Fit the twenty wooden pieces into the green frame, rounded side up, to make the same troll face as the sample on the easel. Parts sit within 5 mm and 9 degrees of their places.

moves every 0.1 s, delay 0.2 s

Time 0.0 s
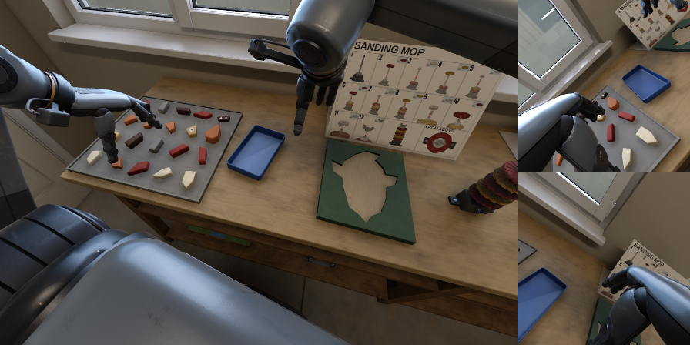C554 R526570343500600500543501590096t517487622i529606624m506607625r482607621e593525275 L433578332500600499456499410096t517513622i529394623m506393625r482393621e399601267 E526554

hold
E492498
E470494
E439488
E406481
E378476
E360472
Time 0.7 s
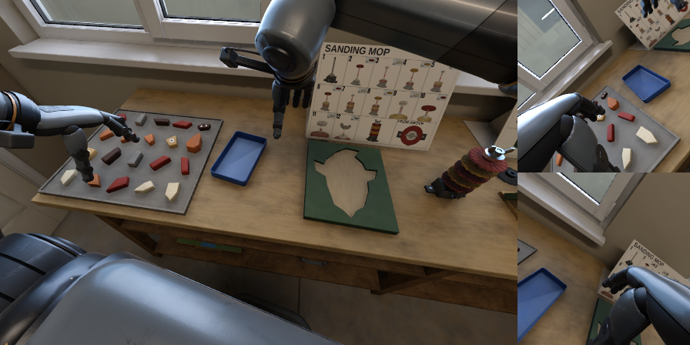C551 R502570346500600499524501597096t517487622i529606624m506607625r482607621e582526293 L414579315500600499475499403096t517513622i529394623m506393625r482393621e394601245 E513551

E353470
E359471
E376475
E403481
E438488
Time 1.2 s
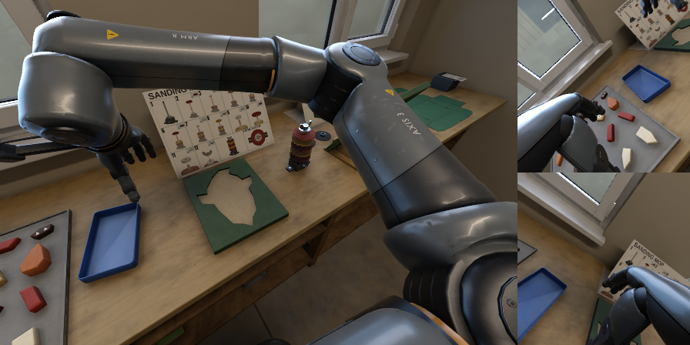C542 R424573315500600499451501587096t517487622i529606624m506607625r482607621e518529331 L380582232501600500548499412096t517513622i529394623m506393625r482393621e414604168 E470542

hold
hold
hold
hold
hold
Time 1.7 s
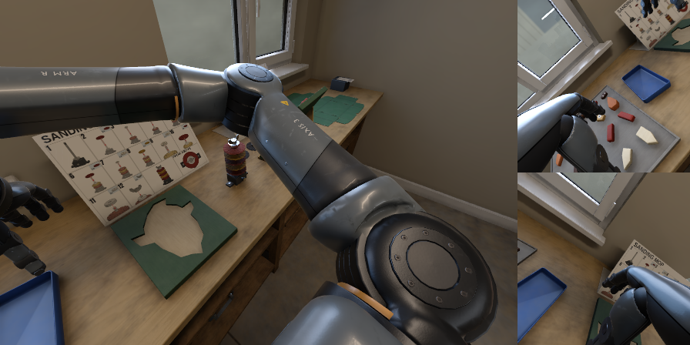C540 R408574297500600500433501575096t517487622i529606624m506607625r482607621e496530332 L382583206501600500566499425096t517513622i529394623m506393625r482393621e429605150 E458540

hold
R503497504500503500500
R508494510500506500500
R515488519500511500500
R521483528499516499500
R526481535499520499500
R529481539500523499500e524485506
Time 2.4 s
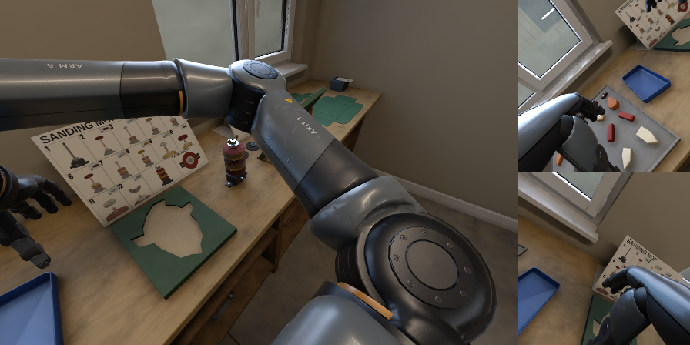C540 R412571303500600499443501582096t517487622i529606623m506607625r482607621e501527335 L382583206501600500566499425096t517513622i529394623m506393625r482393621e430605150 E458540

R530482541500524499500e528475502
R531484542499524498500e528474499
R531486542499524498500e526475497
R530488542500525498500e524477495
R529490543500524499500e522480495
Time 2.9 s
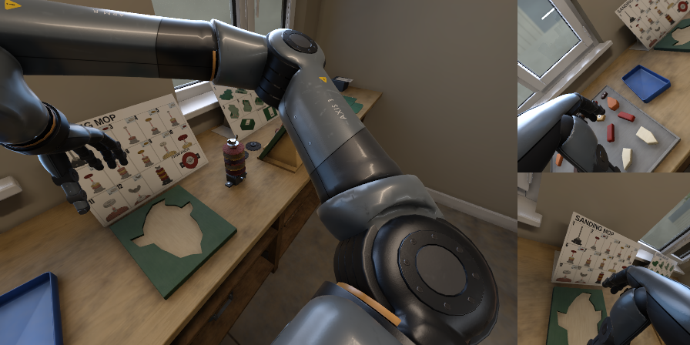C540 R428561324502600497483503598096t517487622i529606623m506607625r482607621e516516336 L382583206501600500566499425096t517513622i529394623m506393625r482393621e429605150 E458540

R530493543500524499500e520485496
R530495542500524498500e517487495
R530498542499524498500e514489495
R529500543500524499500e511493497
R529502543500524499500e508496498
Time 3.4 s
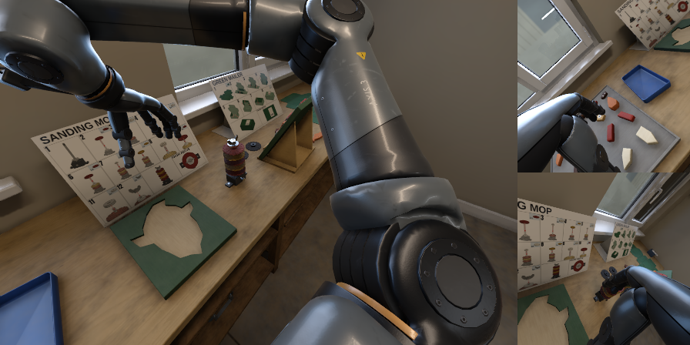C540 R445557347502600495529504596096t517487622i529606623m506607625r482607621e526508333 L382583206501600500566499425096t517513622i529394623m506393625r482393621e429605150 E458540

R530504543500524499500e505498499
R530506543500524498500e502499500
R529509543500524498500e499501501
R528511542500523499500e497506504
R525512539500521499500
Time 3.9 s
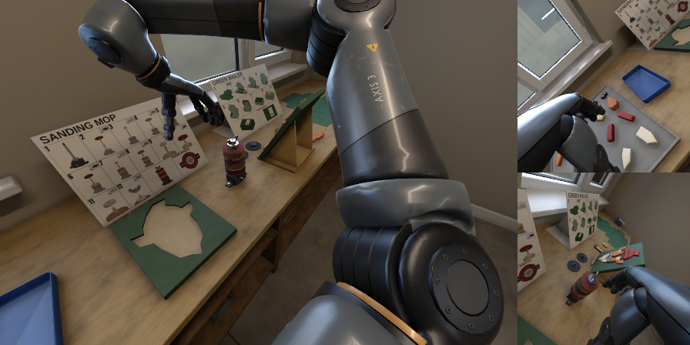C540 R461560370502600493568504573096t517487622i529606623m506607625r482607621e529507333 L382583206501600500566499425096t517513622i529394623m506393625r482393621e430605150 E458540

R522512534500518499500
R516509524500513499500
R510505514500508500500
R504502505
R501501501501501500500
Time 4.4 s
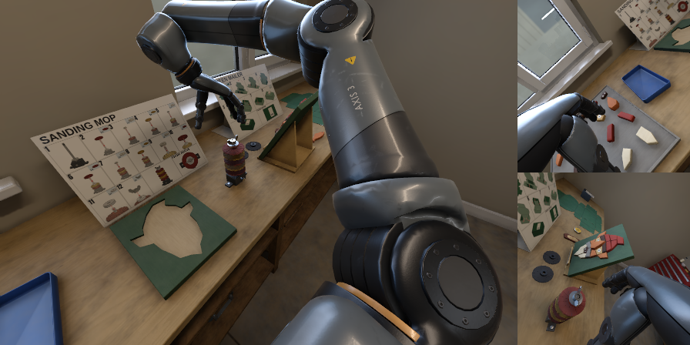C540 R472565388501600492589503546096t517487622i529606623m506607625r482607621e526512335 L382583206501600500566499425096t517513622i529394623m506393625r482393621e430605150 E458540

hold
hold
E501500
R500499499 E516502
E543505
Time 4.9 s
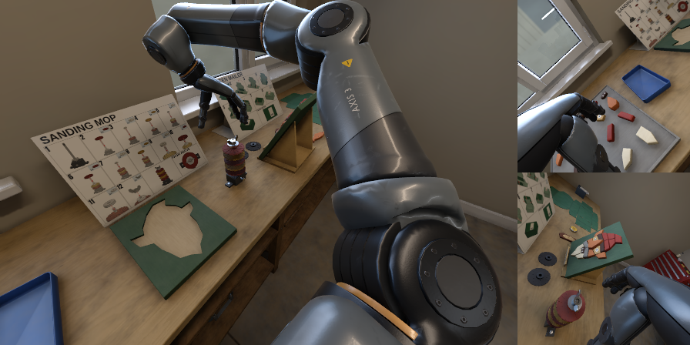C540 R473566389501600492589503545096t517487622i529606623m506607625r482607621e526513336 L382583206501600500566499425096t517513622i529394623m506393625r482393621e430605150 E458540

E577509
E608513
E631516
E643518
E642518
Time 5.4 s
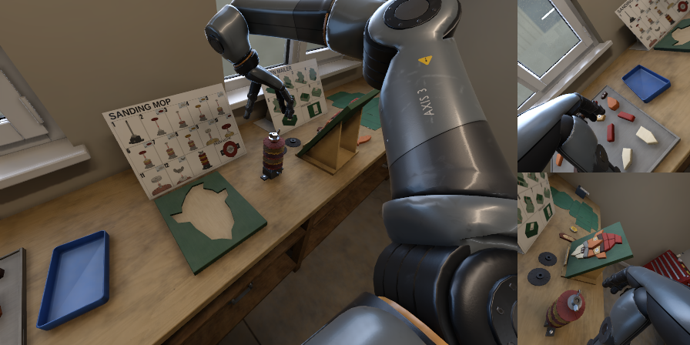C542 R528565389498600493599503512096t517487622i529606623m506607625r482607621e560512321 L381582247501600500537499407096t517513622i529394623m506393625r482393621e407604179 E478542

E629516
E603513
E568509
hold
hold
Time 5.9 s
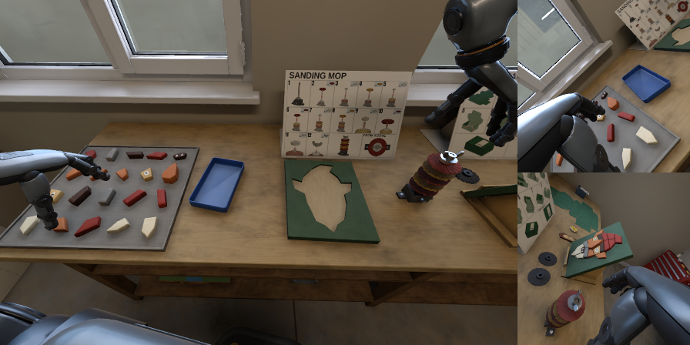C547 R622563335494600496584503446096t517487622i529606623m506607625r482607621e604510262 L419580320500600499469499405096t517513622i529394623m506393625r482393621e395603251 E517547

hold
hold
hold
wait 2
R500497500 L500497500
R500490500e499490501 L500490500e500490501
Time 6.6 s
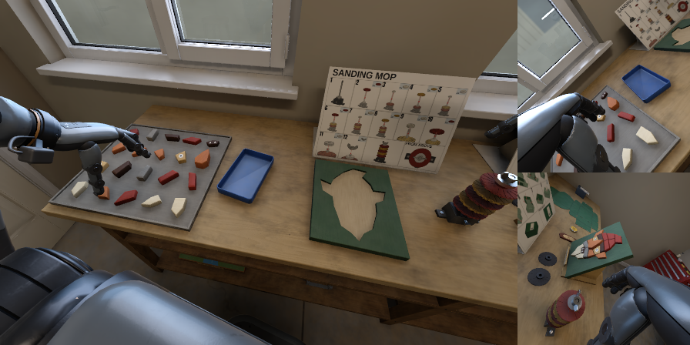C548 R630563325494600496580503439096t517487622i529606623m506607625r482607621e607510254 L427580326500600499461499408096t517513622i529394623m506393625r482393621e397603259 E522548

R500483500e499481501 L500482500e501482499
R500480500e500478501 L500479499e501479498
R500483499e500482500 L500483499e501482498
R500489500e500489500 L500490500e500489499
hold
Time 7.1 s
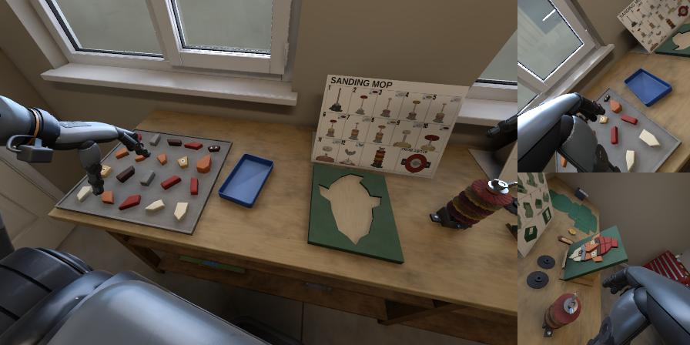C548 R630563325494600496580503439096t517487622i529606623m506607625r482607621e606510254 L427580326500600499461499408096t517513622i529394623m506393625r482393621e397602259 E522548

R500500500
L500499500
hold
hold
hold
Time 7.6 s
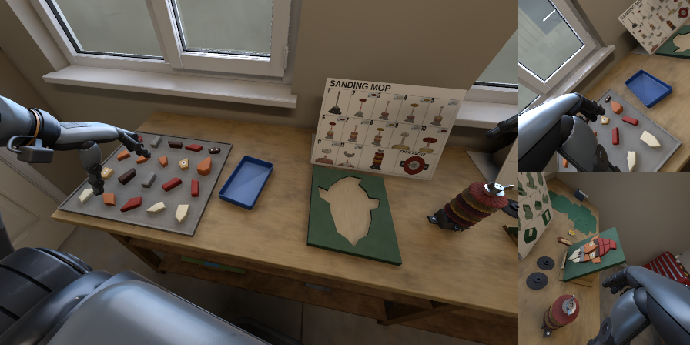C548 R630563325494600496580503439096t517487622i529606623m506607625r482607621e606510254 L427580326500600499461499408096t517513622i529394623m506393625r482393621e397602259 E522548

L501500501501502501500
L503499502501504503500
L505497503502507504500
L506496504503511506500
L507496505504514508500e498497510
L509495506505517510500e498496513
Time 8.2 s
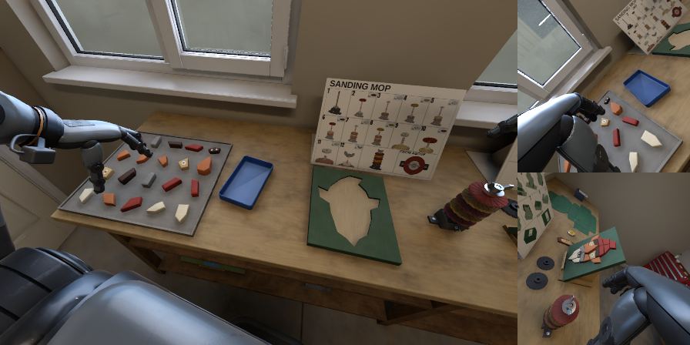C548 R630563325494600496580503439096t517487622i529606623m506607625r482607621e606510254 L428579327496600502454499411096t517513622i529394623m506393625r482393621e396601261 E522548

L511494507507520511500e497494513
L513493508507522513500e495492515
L514492509508525515500e494489518
L516491510509527517500e494488519
L517491511510529518500e495486520
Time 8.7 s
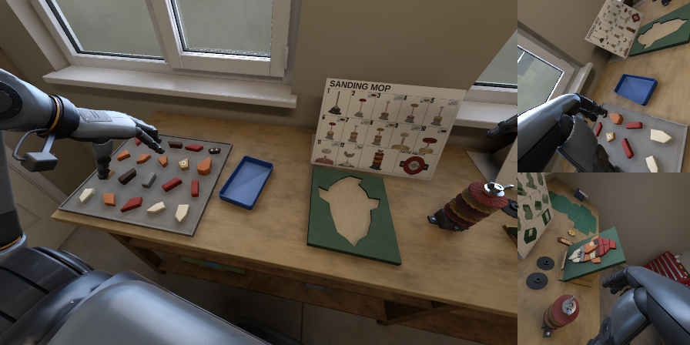C548 R630563325494600496580503439096t517487622i529606623m506607625r482607621e606510254 L433576332478596518426495433096t517513622i529394623m506393625r482393621e394597270 E522548

L518490511510532520500e495484520
L519489511511533521500e495482521
L521488511512535523500e495480521
L523488511512536524500e496478522
L524488510512537525500e496476521
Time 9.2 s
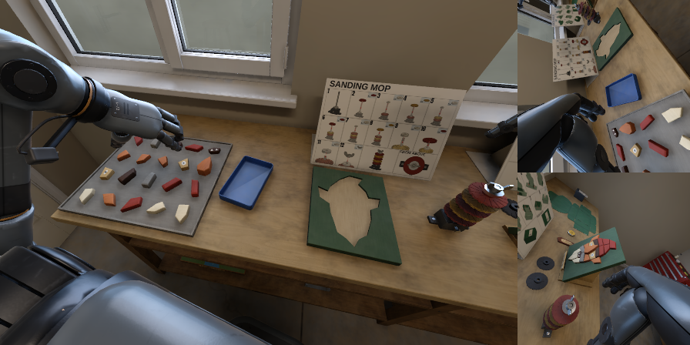C548 R630563325494600496580503439096t517487622i529606623m506607625r482607621e606510254 L443570339466578553406471482096t517513622i529394623m506393625r482393621e391587281 E522548

L524489510512538526500e497475519
L525489509512539528500e496473518
L526490508512540529500e497471517
L526491507512540529500e498471515
L525493505511540529500e499471512
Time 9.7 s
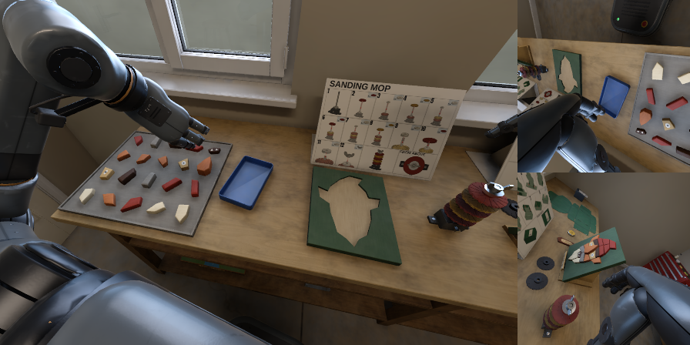C548 R630563325494600496580503439096t517487622i529606623m506607625r482607621e606510254 L457563346487548587438428531096t517513622i529394623m506393625r482393621e389572292 E522548

L524495503510540530500e500468510
L522497502509539531500e501467509
L520499502508538531500e500467506
L518501501507537531500
L514503500505536530500
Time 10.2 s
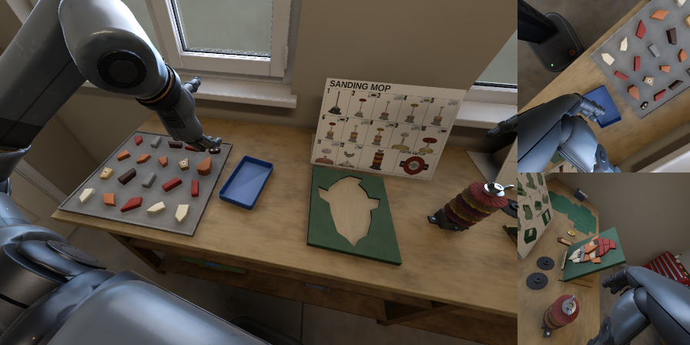C548 R630563325494600496580503439096t517487622i529606623m506607625r482607621e606510254 L471560348532536588515407533096t517513622i529394623m506393625r482393621e389554297 E522548

L510504499504535530500
L506506499503533530500e503468496
L503507498501531529500e502467493
L499507498500529528500e502470491
L495506499499528526500e503474489
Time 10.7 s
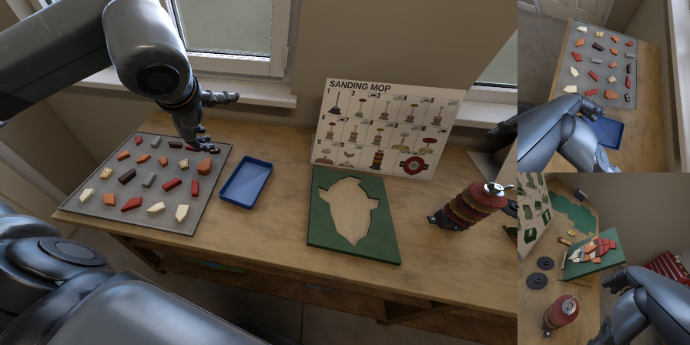C548 R630563325494600496580503439096t517487622i529606623m506607625r482607621e606510254 L478563347556557561574432495096t517513622i529394623m506393625r482393621e390536296 E522548

L492506499497526525500e502475487
L489506499496524524500e503476486
L487504499496522523500e502478485
L485503499496520521500e502479485
L484503498496518519500
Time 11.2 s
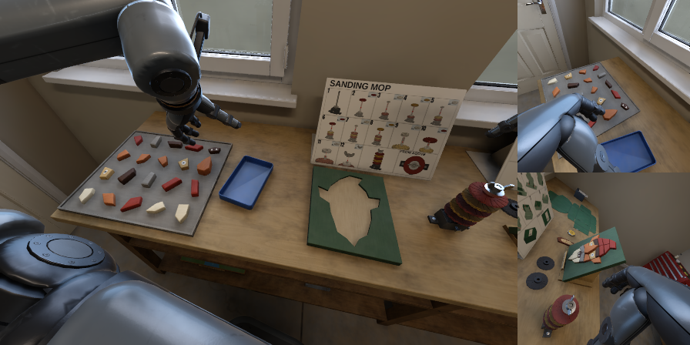C548 R630562325494600496580503439096t517487622i529606623m506607625r482607621e606509254 L473567345545584531585470456096t517513622i529394623m506393625r482393621e391522289 E522548

L483502498495517518500
L483501498495515517500
L484500499495513515500
L484499499495511513500e501492488
L485499498495510511500e501493488
